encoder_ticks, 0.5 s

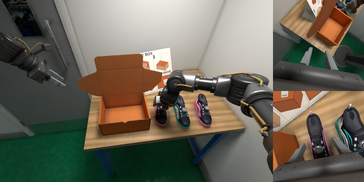R joints 74 33 -92 93 -70 -40 -23, 609 -257 79, 44 -11 -89, -23 -97 0, 88. L joints 112 39 -113 86 -54 27 -105, 628 243 319, 16 -44 -88, -94 -34 0, 40. Torso joints 796. Base. Camera 131 -14 696, 71 -12 -70, -17 -99 0
2886,2425,1004,3105,1255,1598,1789,88,3326,2496,759,3028,1432,2358,857,40,796,0,0,2048

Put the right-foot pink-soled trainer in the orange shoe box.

2850,2415,991,3033,1348,1595,1700,88,3325,2496,759,3027,1432,2359,857,40,796,0,0,2048
